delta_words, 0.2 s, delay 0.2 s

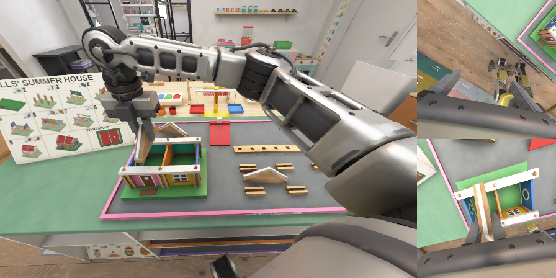R -176 255 298, 1 100 -1, 100 -1 -1, 21. L -378 118 -37, 0 100 0, 91 0 42, 110. Base. Head -25 42. Camera 436, 0 67 74, 100 0 0

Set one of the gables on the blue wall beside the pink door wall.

R left 57 down 11 near 4 tipaway 1 ccw 2 tipleft 1 close 21 L right 0 tipaway 0 B500500500
